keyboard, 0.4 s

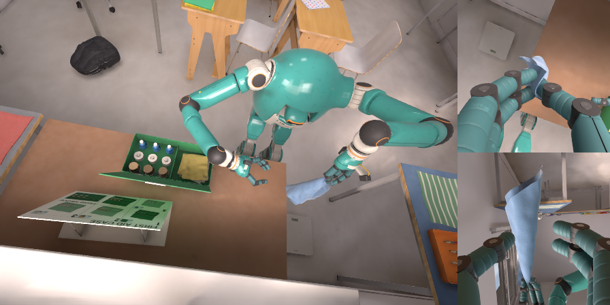R 305 799 302, 93 35 -14, 15 -1 99, 42, tips 0 -30 145, 12 29 146, -12 29 146. L 492 641 238, 4 97 -25, -97 -2 -23, 0, tips 0 7 147, 12 -5 148, -12 -4 148. Base. Camera 1028, 17 89 43, 98 -18 0

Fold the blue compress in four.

R> x1 L> a1 r1 e15
